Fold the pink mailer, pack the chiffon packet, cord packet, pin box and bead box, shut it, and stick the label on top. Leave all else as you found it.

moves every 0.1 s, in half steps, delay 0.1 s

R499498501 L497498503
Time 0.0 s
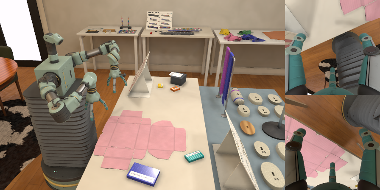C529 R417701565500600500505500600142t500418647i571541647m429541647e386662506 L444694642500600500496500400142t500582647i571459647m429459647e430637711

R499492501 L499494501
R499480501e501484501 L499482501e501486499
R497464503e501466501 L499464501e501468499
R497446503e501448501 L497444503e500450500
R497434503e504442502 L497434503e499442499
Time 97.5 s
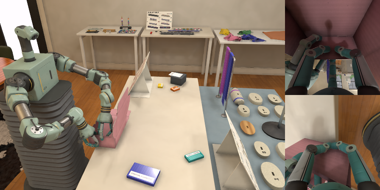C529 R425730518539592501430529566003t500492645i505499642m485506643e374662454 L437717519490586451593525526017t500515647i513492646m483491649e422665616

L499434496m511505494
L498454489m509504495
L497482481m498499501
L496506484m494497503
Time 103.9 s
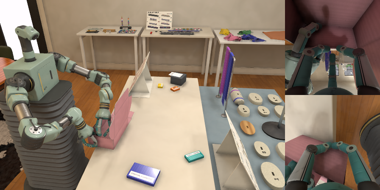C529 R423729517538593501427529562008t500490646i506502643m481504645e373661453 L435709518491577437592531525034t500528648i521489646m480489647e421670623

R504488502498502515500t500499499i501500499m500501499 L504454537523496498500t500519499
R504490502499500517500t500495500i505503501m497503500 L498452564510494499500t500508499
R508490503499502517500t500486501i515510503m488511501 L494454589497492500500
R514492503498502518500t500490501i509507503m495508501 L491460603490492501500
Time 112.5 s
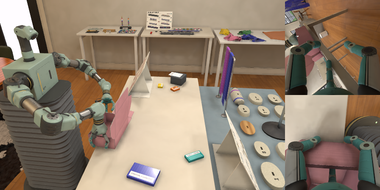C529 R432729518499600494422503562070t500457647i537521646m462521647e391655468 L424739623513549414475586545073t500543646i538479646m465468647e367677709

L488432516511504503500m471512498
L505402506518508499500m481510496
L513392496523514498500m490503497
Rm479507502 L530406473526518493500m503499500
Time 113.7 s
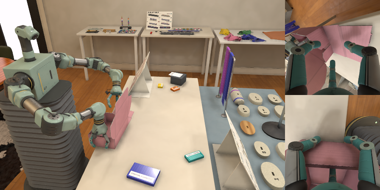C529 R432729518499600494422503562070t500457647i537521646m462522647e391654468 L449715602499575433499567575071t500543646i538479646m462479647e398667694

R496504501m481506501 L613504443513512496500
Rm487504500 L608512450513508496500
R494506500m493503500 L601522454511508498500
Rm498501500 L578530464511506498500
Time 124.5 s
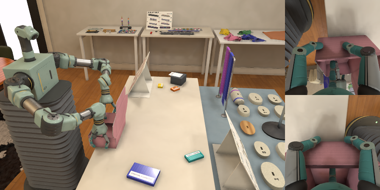C529 R432729518499600494422503562070t500457646i537522646m463521646e391655467 L434719579507594466593506535063t500538646i532482645m462479646e417660669

L496524498528496477500
L497520500522496483500t500494500i495502500m507503500
hold
Lt500495500i495503500m507503500
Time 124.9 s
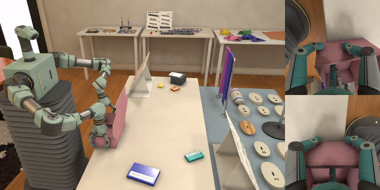C529 R432729518499600494422503562070t500457646i537522646m463522646e391655468 L434723579519596480592490537057t500535646i529483645m465481646e421657661

Rm476509501 L500502503501500499500t500495499i495503499m506503499
Li495503499m506503499
Lt500496499i495502499m506503499
Lt500496500m506503499
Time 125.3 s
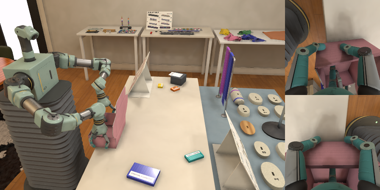C529 R432729518499600494422503562070t500457646i537522646m463522646e391655467 L434723579520596482592488537049t500531645i526486645m468482646e422657659

R500498500500500500500 L500498500m506503499
Li496502499m506503499
L500498500t500496499m507503499
R498502504m492503500 Li496502499m507504499
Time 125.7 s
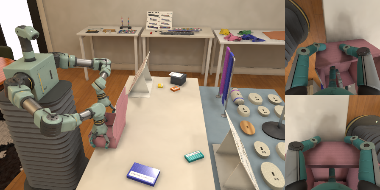C529 R433728518499600496422502562081t500457646i537522646m447528648e390654467 L434723579520596482592488537046t500529646i525487645m469482646e422657659

Rm499500500 Li496501499
R496504504m504498500
R491514502492500500500m508497500 L497498500501500499500i496501500
R489522502487502501500m511496500 L499500499504498496500t500496499i496501499
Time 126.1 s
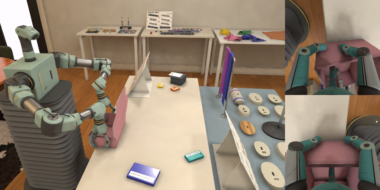C529 R433728518499600495422502562082t500457646i537522646m445528647e391654467 L434723579520596482592488537044t500528645i524487645m470482646e422657659

R487524501m514495500 L499506499509496489500
Rm516494501 L499516499515496484500i496501499m507504498
Rm519493501 L499520499514496482500t500496499i496501499m507504498
Rm522493501 L499520499509496483500t500496499i495502499m507504499
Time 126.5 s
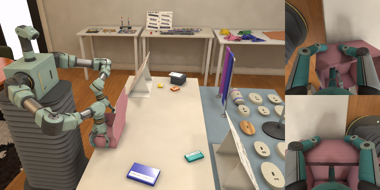C529 R433729519501600494422504563081t500456646i538520646m447526646e391655468 L434724579526596488590480538039t500526645i522489644m473484645e423656656

Rm525492501 L499514501502498485500t500495499i494502499
Rm528491500 L497510503496500487500t500494499i493503498m506503499
Rt500501500m527491499 L497508503493502490500t500493498i493503498m506504498
Ri498502501m524492499 L498506504492504494500t500492498i493503498m508504498
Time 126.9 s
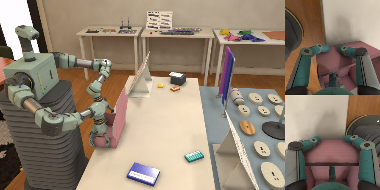C529 R433729519500600494422504563074t500456646i538520646m458524646e391655468 L434726580534593489588472538030t500522645i518492644m476487644e423657653

Rm520493499 L498506504492504497500t500492497i492503497m510505497
Rt500502501i498502501 L500506506492504500500t500492497i492502497m512506496
Rt500502500i498502500m508497500 L500504506493502501500t500491497i491503497m515507495
Ri498502500m503500501 L500504506494502503500t500491497m516507495
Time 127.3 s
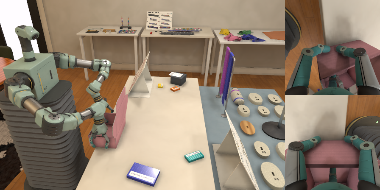C529 R432729519500600493422504563061t500457647i538522647m475516644e392655468 L434727580536592483588472538026t500519644i515494643m476487645e422659657

Rm498502503 L500504506496502501500t500491497i491502497m518508494
Ri498500500m494504504 L500504506496502501500t500491496i490502496m519510492
Rt500499500m490506504 L498504504t500491496m521511491
Rm487507505 L498504504499502501500t500491495i489502495m522512490
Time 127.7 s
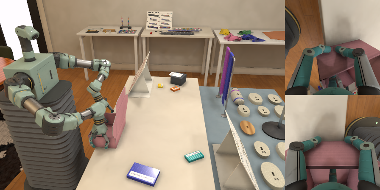C529 R432730519499600492422505563058t500458647i537523647m478515643e392655468 L434727580535591479589474538023t500517644i513495643m476487645e420660660

Rt500499500i499499499m484508505 Lt500490495i488502495m523513489
Rm482510505 Li487501494m524513488
Rm479511505 Lt500489495i486505492m524513489
Ri501500500m476512505 Lt500488494i485505491m525513488
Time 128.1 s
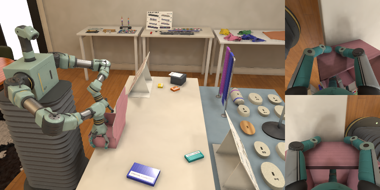C529 R432730518499600491422505563059t500457647i536521646m476516644e392655468 L434727580535591479589474537022t500516643i513496642m475487645e420660661

Rm474513505 Lt500489494m524513488
Rm471514504 L500506503506498500500t500492496i492500496m520510491
Ri501500500m469515504 L500508503511494501500t500496498i496497499m516508494
Rm466516503 L500514503513494502500t500498499i499495501m513507496
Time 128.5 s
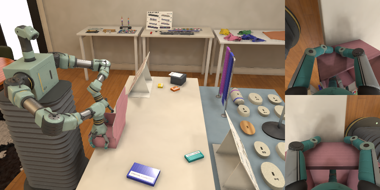C529 R432730518499600491422505563060t500457647i536521646m475516644e392655468 L434727580535591480589474538020t500516643i510499640m475487645e420660661

Rm464517503 L500518503510496502500t500499500i500495502m511506497
Rm462519502 Lt500499500i501494502m509504498
Rm463518501 L501518504t500499500i502494502m508503498
Rm466517501 Lt500499500i502494502m507502499
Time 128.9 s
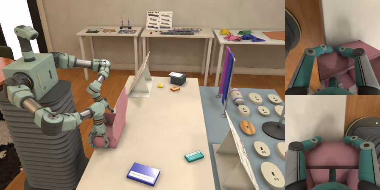C529 R432729518500600491422505563066t500457647i537521646m467519645e392655468 L434727580536592484588472538023t500518644i512498642m475487645e421660658

Lt500501500i501496501
Lm508501499
Lt500499500i499499500m509502499
Rm479510501 L500502506499500501500t500493497i491504495m517506495
